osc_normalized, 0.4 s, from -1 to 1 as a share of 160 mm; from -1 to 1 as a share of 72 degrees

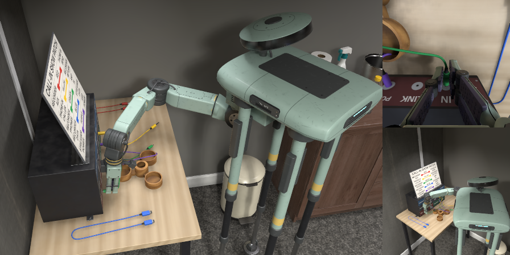R 362 568 55, 8 13 -99, -87 50 -1, 11. Base. Camera -557 1023 1154, 57 -54 -62, -67 -74 3

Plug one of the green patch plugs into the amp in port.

[0.036, 0.065, 0.003, 0.000, 0.000, 0.000, 1.00, 0.000, 0.000, 0.000]
